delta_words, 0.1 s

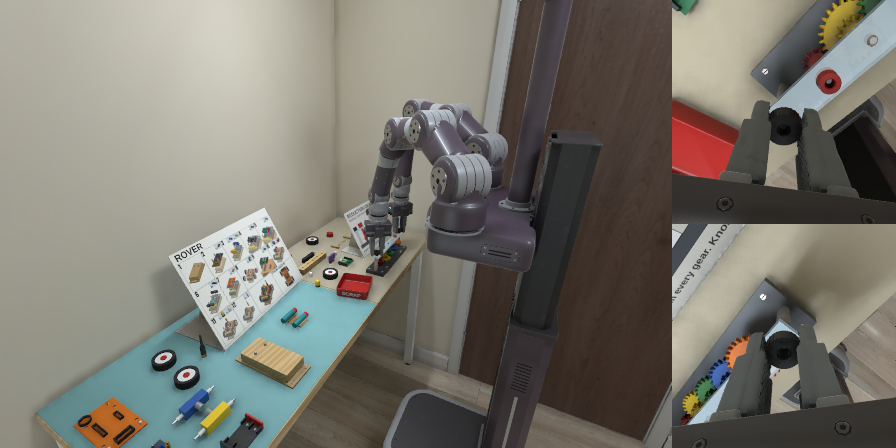R 267 590 1363, 0 100 0, 94 0 35, 24. L 147 590 1155, 0 100 0, 100 0 7, 24. Base. Camera 684, 0 38 92, 100 1 0

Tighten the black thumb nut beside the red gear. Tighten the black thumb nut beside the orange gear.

R right 0 cw 6 close 24 L right 0 cw 6 close 24 B500500500
